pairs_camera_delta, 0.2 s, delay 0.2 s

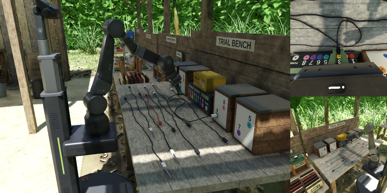R 223 -28 1483, 43 82 38, -26 -29 92, 12. Base. Camera 512, -3 -95 -30

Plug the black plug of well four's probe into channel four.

position x=+43 y=+29 z=-13 rotation rx=+0.1 ry=+4.7 rz=+1.4 grip=-12 | base forward=+0 left=+0 turn_left=+0.0
